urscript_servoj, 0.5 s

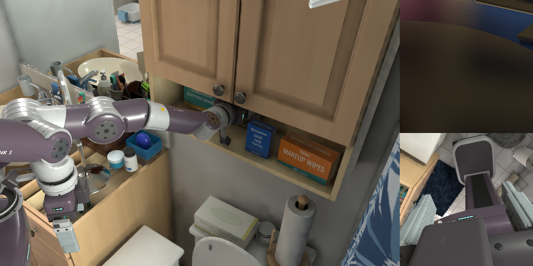R joints -49 12 -9 123 -1 53 49, 285 37 94, 0 0 -100, 0 -100 0, 94. L joints 12 51 36 28 -114 35 125, 766 445 96, 71 69 -14, 70 -72 0, 94. Torso joints 872. Camera 458 -473 703, 14 78 -61, 99 -17 1
servoj([-0.8507, 0.2058, -0.1486, 2.1474, -0.0137, 0.9318, 0.8588]) # right
rq_move(0) # right
servoj([0.2095, 0.8928, 0.6219, 0.4939, -1.9943, 0.6128, 2.1732]) # left
rq_move(0) # left
set_torso([0.872])

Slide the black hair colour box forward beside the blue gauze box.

servoj([-0.8492, 0.2078, -0.1486, 2.1453, -0.0127, 0.9333, 0.8569]) # right
servoj([0.2146, 0.9255, 0.5875, 0.4795, -1.9792, 0.5990, 2.1495]) # left
rq_move(49) # left
